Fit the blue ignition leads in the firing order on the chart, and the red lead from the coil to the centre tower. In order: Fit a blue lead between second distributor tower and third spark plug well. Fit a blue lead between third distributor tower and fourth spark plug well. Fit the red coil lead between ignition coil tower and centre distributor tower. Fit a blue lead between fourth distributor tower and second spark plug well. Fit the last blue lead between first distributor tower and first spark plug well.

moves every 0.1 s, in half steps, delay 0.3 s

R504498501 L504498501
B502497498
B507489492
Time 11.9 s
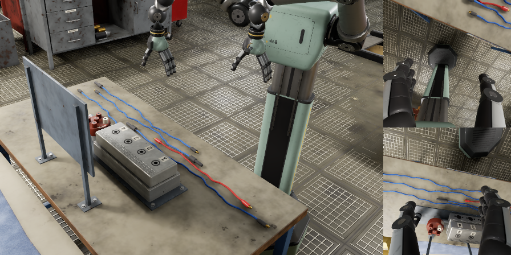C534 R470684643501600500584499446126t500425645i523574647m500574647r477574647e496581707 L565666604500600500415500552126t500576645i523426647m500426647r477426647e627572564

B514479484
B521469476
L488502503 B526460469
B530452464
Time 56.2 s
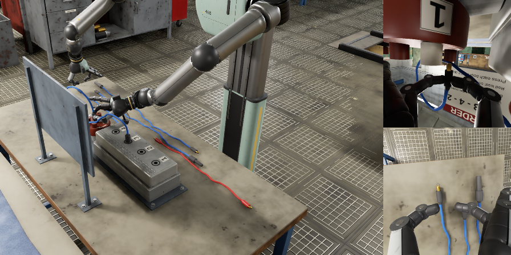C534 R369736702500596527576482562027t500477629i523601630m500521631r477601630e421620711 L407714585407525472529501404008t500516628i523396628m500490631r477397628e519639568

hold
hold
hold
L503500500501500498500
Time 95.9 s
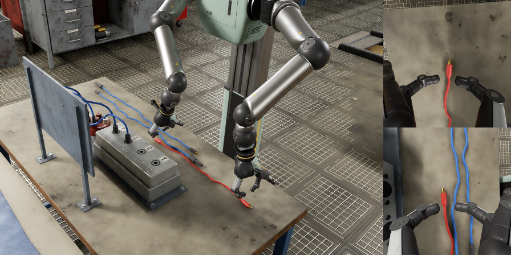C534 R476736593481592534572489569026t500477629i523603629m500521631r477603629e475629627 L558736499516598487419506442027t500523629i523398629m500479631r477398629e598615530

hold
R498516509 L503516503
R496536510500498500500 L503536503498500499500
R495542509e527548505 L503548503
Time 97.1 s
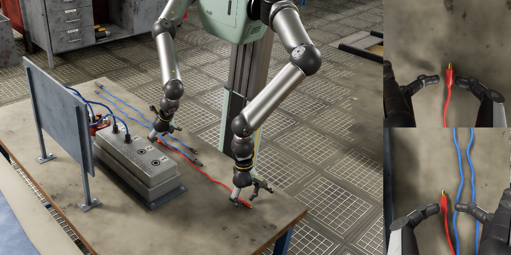C534 R475744594481592534571489569026t500477629i523603629m500521631r477603629e478637629 L558747500517598486419506442027t500523629i523398629m500479631r477398629e593621530

hold
L502496501
hold
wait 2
Rt500504500m500496500 Lt500496500m500504500
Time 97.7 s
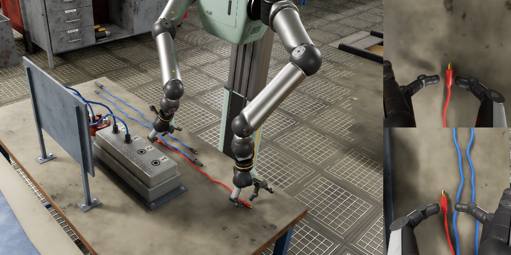C534 R475744594481592534571489569026t500477629i523603629m500521631r477603629e478637629 L558746499517598486419506442027t500523629i523398629m500479631r477398629e593620530

Rt500505500m500495500 Lt500495500m500505500
Rt500505500m500495500 Lm500505500
Rt500504500m500495500 Lt500496500m500505500
Rt500503500m500495500 Lt500497500m500505500
Rt500503500m500495500 Lt500497500m500505500
Rt500503500m500495500 Lt500496500m500505500
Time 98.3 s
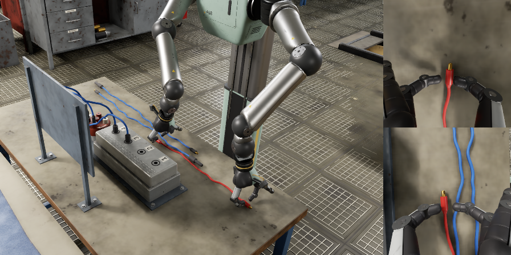C534 R475744594481592534571489569017t500482629i523603629m500516631r477603629e478637629 L558746499517598486419506442018t500519629i523398629m500483631r477398629e593620530

Rt500504500m500495500 Lt500501500m500505500
Rt500504500m500495500 Lm500505500
Rt500505500m500495500 Lt500500499m500501499
Rt500505500m500496500 Lt500492496i500502502m500511493r500503502
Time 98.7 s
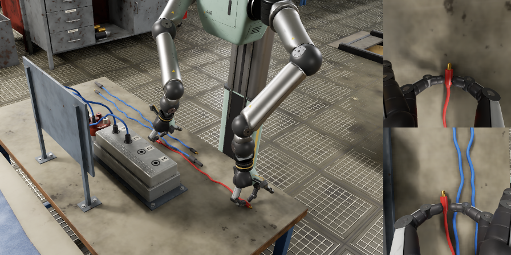C534 R475744594481592534571489569008t500485629i523603629m500510631r477603629e478637629 L558746499517598486419506442009t500516629i523398629m500489631r477398629e593620530

Rt500505499 Lt500484491i500506505m500521484r500506505
Rt500505499 Lt500479486m500528476r500506505
Rt500502498m500496497 Li500506505r500506505
Ri500497503m500495497r500495504 Lt500477484i500506505m500529476r500506505
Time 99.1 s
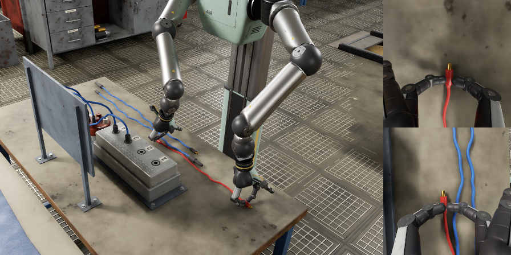C534 R475744594481592534571489569000t500489630i523603629m500505631r477603629e478637629 L559746499517598486419506442008t500517629i523398630m500491631r477399630e593620530

Rt500501498i500495504r500494505 Lt500476482i500507505m500527480r500507505
R502492504i500495504m500496498r500494505 L499492504t500479485i500506504m500520488r500507504
R502482504i500496503r500494505 L499482504m500520487r500507504
R502470501i500494504r500494504 L498470506i500505503m500521485r500507504
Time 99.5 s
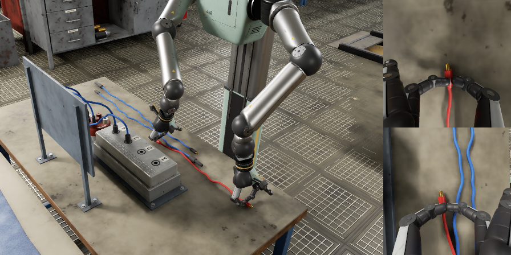C534 R475744594481592534571489569000t500491629i523602630m500505631r477600631e478637629 L558746499517598486419506442000t500514629i523406636m500500623r477406636e593620530

R506460500i500494504r500496503 L496460510t500479484i500505503m500523483r500507504
R507456498i500495504r500497502 L494456510i500505503r500507504
R504472501m500497498 L498472509i500504502r500506503
Rt500501499 L499490504t500482486i500506503m500520486r500507503
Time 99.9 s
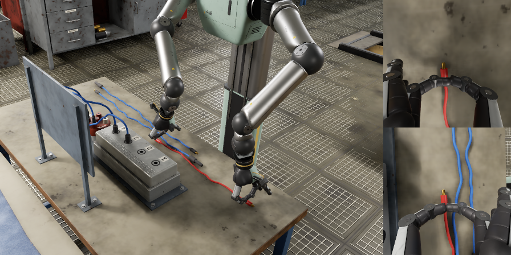C534 R476739593481592534571489569000t500490629i523595635m500504631r477593637e475633629 L558742500517598486419506442000t500512630i523412641m500499626r477415642e596618530

Lt500486489i500507504m500516490r500507503
Lt500489492i500507503m500511494r500507503
R499506504t500500499i500501499m500499499 L503504503500496500500t500491493i500503501m500508496r500503501
R498526509t500495500i500505496m500506500r500505497e517510499 L509514505500490500500t500499496i500491495m500497500r500489495
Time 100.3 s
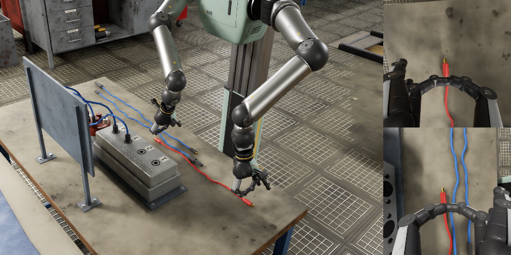C534 R477735593481592534571489569000t500490629i523592638m500504630r477591638e474630628 L558738501517598486419506441000t500512630i523419644m500499626r477423645e597616530

R495542512500498500500t500489502i500509493m500514501r500509493e523518498 L510528506500484500500t500508498i500478487m500484503r500480490
R494548510t500487501i500510492m500516501r500510492e527530502 L512538505499482502500t500512500i500481488m500478504r500474484
R496538507m500512500r500504496e524532505 L510536506499486502500t500511501i500488491m500482504
R498516506r500504496e516518506 L506518505i500492493
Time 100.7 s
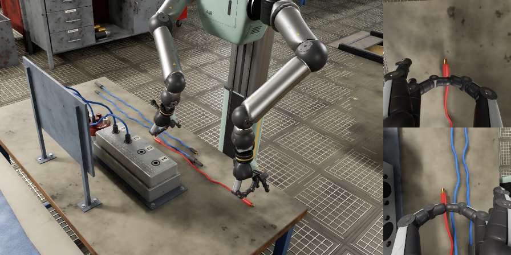C534 R476739593481592534571489569001t500488629i523594636m500507630r477595636e476632628 L559740501517598487422506437000t500513630i523418643m500498626r477421645e596618530

Rt500498500m500502500r500504496e509506502 L502502504500498500500t500503500i500494495m500497501r500495495
Rr500504496 L500496503r500497497
R500498506r500506494 Lt500500499
Rt500506500m500497500r500505496 Lt500493500m500503500
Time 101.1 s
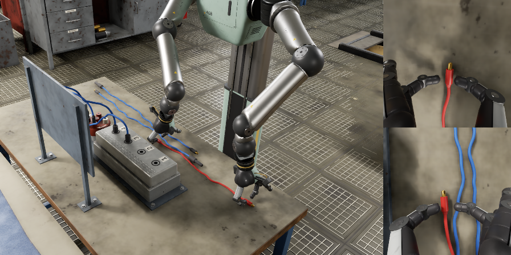C534 R475745594481592534571489570026t500477629i523602630m500521631r477598633e479636628 L560746501518598488427505431027t500523629i523401632m500478631r477400631e595621531

Rm500495500 Lt500494500m500505500
Rm500495500 Lm500505500
Rt500503500m500495500 Lt500497500m500505500
Rt500503500m500495500 Lm500505500
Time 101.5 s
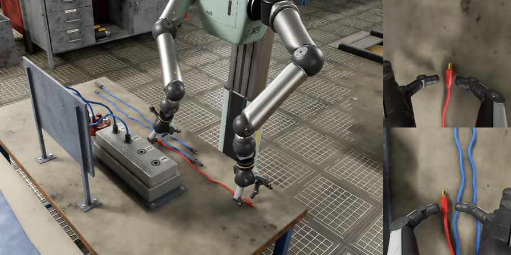C534 R475745594481592534571489570023t500479629i523602629m500520631r477600631e479636628 L560746501518598489428505431024t500521629i523398629m500479631r477398629e595621531

Rm500495500 Lt500498500m500505500
Rt500504500m500495500 Lt500497500m500505500
Rt500504500m500495500 Lt500496500m500505500
Rt500504500m500495500 Lt500496500m500505500
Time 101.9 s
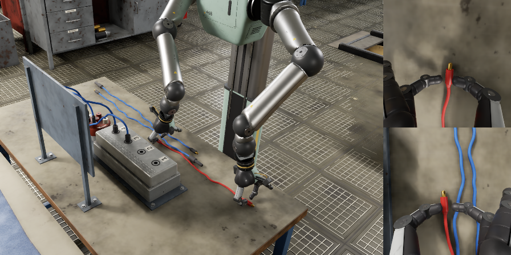C534 R475745594481592534571489570013t500483630i523602629m500514631r477603629e479636628 L560746501518598489428505431015t500518629i523398629m500485631r477398629e595621531

Rt500504499m500495499 Lt500501500m500505500
Rt500504499m500495499 Lt500498498m500505497
Rt500505499m500497500 Lt500490493i500504503m500516489r500502502
Lt500482488i500506505m500524480r500505504
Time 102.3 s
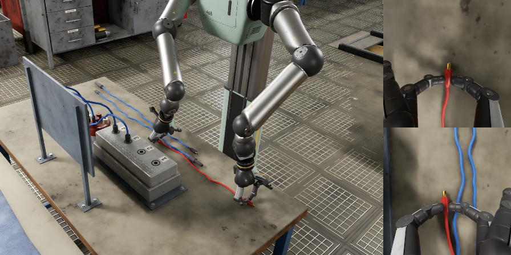C534 R475745594481592534571489570003t500487630i523602629m500508631r477603629e479636628 L560746501518598489428505431008t500515630i523398629m500490631r477398629e595621531

Rt500504500 Lt500480485i500506505m500528476r500506505
Rt500501499m500497498r500499500 Lt500478484i500506505m500528476r500506505
Rt500501499i500496504m500495498r500497503 Lt500477482i500506505m500526481r500506505
R502494504i500494505r500494505 L499492504t500481486i500507505m500520487r500507505
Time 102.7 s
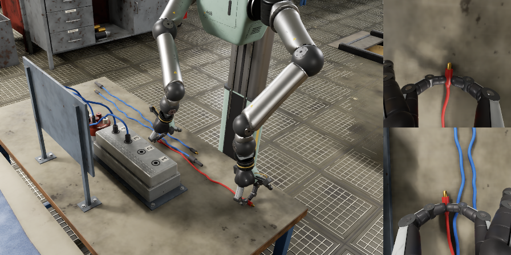C534 R475745594481592534571489570000t500491629i523602629m500506631r477603629e479636628 L560746501518598489428505431006t500516630i523402633m500492630r477401632e595621531

R502484504i500494505m500496498r500494505 L499482504i500507504r500507504
R503472503r500496503 L498472506t500481486i500505503m500522485r500507504
R506460500i500496503 L496460507i500506503m500523483r500507504
R507452498r500503498e491462492 L494452510t500480485i500507504r500506504
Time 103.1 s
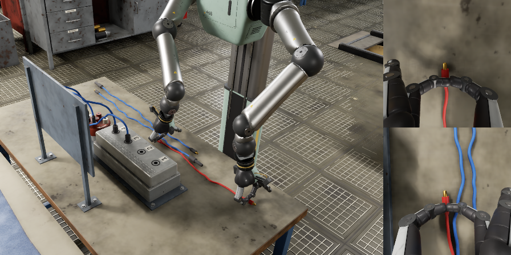C534 R475745594481592534571489570000t500490629i523598633m500504631r477599633e478635628 L560746502518598489428505431000t500512629i523409639m500499625r477408637e595620530

R507466501i500497502e498468493 L495464509r500506503
R503486503i500497502e505490497 Lt500481487i500507504m500522484r500507503
R500498503500500500500 Lt500486489i500507503m500517488r500507503
Ri500498501m500497498 Lt500489492i500507503m500512492r500507503
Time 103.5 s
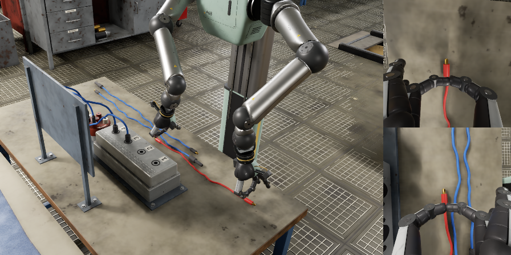C534 R476736593480592534571490570000t500490629i523594636m500504631r477594637e474629627 L559737503518598489428505431000t500511629i523417643m500499627r477416642e598616530

R500498503 Lt500493494i500507503m500507496r500507503
Lt500497497i500507503m500501500r500507503
R500502506t500501498m500498498 L502500504t500499498i500504501m500498502
R498518509t500497499i500504498m500503499r500502498 L507516504500494500500t500503498i500493497m500492502r500494497
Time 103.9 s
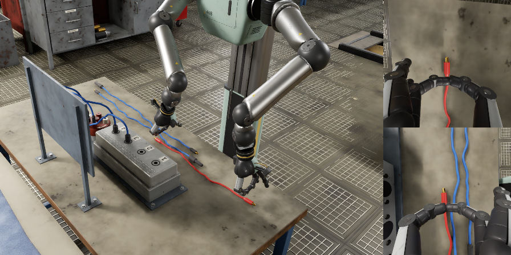C534 R476736593480592534571489570000t500490629i523591638m500504631r477596635e475629627 L559737503518598489428505431000t500511630i523425647m500499627r477424646e598616530

R495536512500502500500t500490501i500509494m500512500r500504496 L510534504500490500500t500510500i500481490m500484503r500482491
R496544510t500487501i500510492m500517501r500507494 L510542504498490499500t500513501i500475486m500481503r500478489
R498540509t500489501m500514501r500509493 L509542502498492499500t500511501i500482489r500479488
R499522507t500493500m500508500r500507494e515524507 L506534502t500506500i500487491r500484489
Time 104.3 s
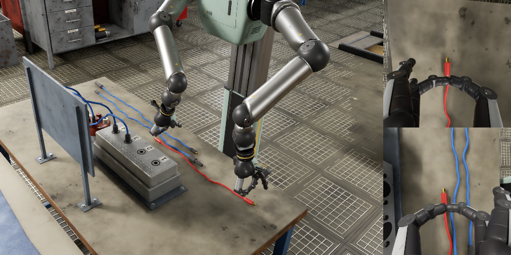C534 R476739594481592534571489570000t500489628i523594636m500506630r477596635e476632628 L560740503518598489430505429001t500513629i523425647m500494629r477426646e597619530

R500506506i500504496r500503497e506512505 L503522503t500502499i500490492r500490492
Rt500499500i500504496m500501500r500501499e506506502 L499510504m500500499
Li500496497
Rm500499500 Lt500500502
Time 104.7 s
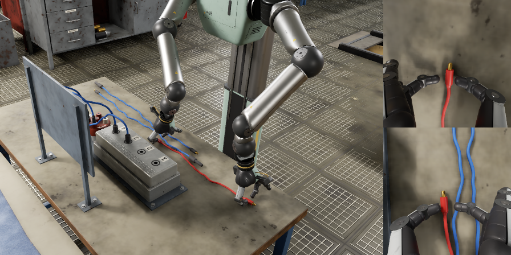C534 R476746594481592534571489569026t500478629i523599633m500521631r477602629e478637628 L561748503519598490433506426028t500524629i523403633m500478631r477401632e594623531

hold
Rt500503500m500498500 Lt500498501m500502500
Rt500505500m500495500 Lt500496501m500505500
Rm500495500
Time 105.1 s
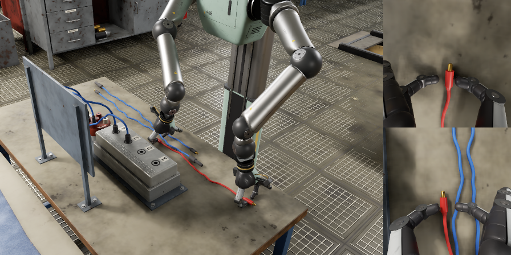C534 R476746595481592534571489569026t500477629i523599633m500521631r477603629e479637629 L561749503519598489433505426027t500523628i523397629m500478630r477397629e594623531

Rt500504500m500495500 Lm500505500
Rt500503500m500495500 Lt500498501m500505500
Rt500503500m500495500 Lt500498501m500505500
Rt500504500m500495500 Lt500497501m500505500
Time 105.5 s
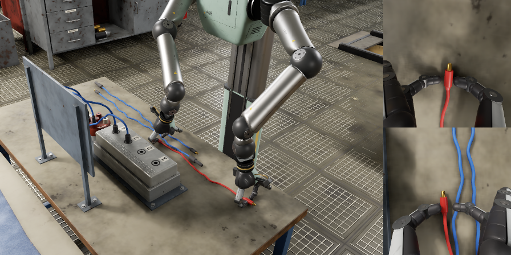C534 R476746594481592534571489569017t500481629i523599633m500516631r477603629e479637629 L561749503519598489433505426019t500520628i523397629m500483630r477397629e594623531

Rt500504499m500495500 Lt500497501m500505500
Rt500499499m500495500 Lt500501501m500505500
Rm500495500 Lt500497498i500501501m500507496r500502501
Rt500500499m500499500 Lt500490494i500504503m500517488r500505504
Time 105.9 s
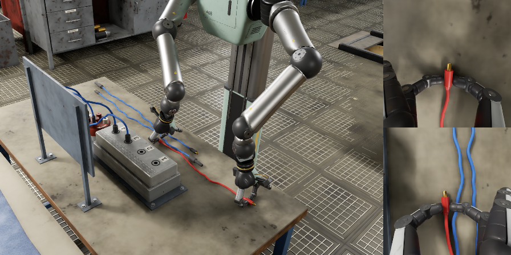C534 R476746594481592534571489569008t500485630i523599633m500510631r477603629e479637629 L561749503519598489433505426012t500518628i523397629m500488631r477397629e594623531

Rt500504498i500503497m500496497r500498502 Lt500483489i500507506m500525479r500506505
Ri500502498r500497503 Lt500482489i500506505m500525479r500506505
Rt500504499i500502499m500496498 Lt500481489i500506505m500526480r500506505
Rt500503499i500502499r500497502 Lt500482490i500506505r500506505
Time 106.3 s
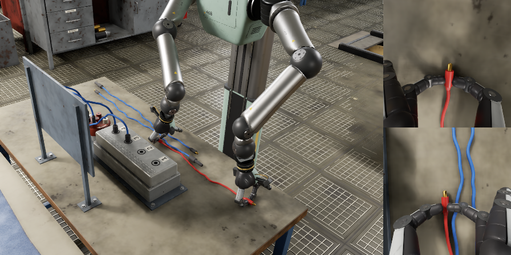C534 R476746594481592534571489569005t500484628i523598633m500507630r477603629e479637629 L561749503519598490433505426008t500517627i523401632m500491629r477400631e594623531

Rt500503499i500501499m500497499r500498502 Li500507505m500527480r500506505
R500496503t500503500r500498501 L502496501r500506505
R500486503m500497499r500497502 L500488503
R502474501t500503499i500501499m500496498 L499476504i500503502m500528478r500506505
